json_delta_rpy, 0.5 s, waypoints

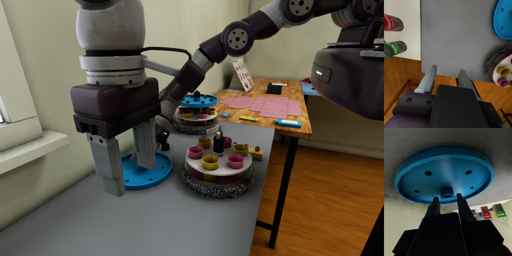R 587 92 39, 17 62 -77, -96 27 1, 43. L 383 340 211, 0 0 -100, -1 -100 0, 55. Base. Camera 209 515 370, 39 -84 -38, -91 -42 -1

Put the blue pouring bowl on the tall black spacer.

{"right": {"position": {"x": -0.2, "y": 0.4, "z": -11.7}, "rotation": {"roll": 0.0, "pitch": -0.1, "yaw": 0.0}}, "left": {"position": {"x": 0.0, "y": -0.1, "z": 0.0}, "rotation": {"roll": 0.1, "pitch": -0.1, "yaw": 0.0}}, "base": {"forward": 0.1, "left": 0.0, "turn_left": 0.0}}
